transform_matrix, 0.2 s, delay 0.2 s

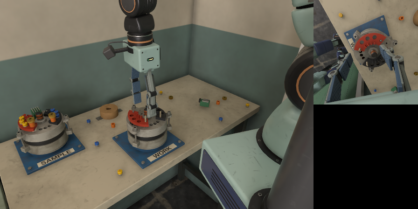R 358 217 168, 1 -2 -100, 97 25 0, 76. Base. Camera -203 349 513, 82 -25 -52, -29 -96 0
matrix: -0.255 0.967 0.010 0.358 0.967 0.255 -0.022 0.217 -0.024 0.004 -1.000 0.168; gripper: 0.076
base: 0.000 0.000 0.000

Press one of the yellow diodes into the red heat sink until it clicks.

matrix: -0.030 1.000 0.005 0.303 0.999 0.030 -0.010 0.288 -0.010 0.005 -1.000 0.129; gripper: 0.009
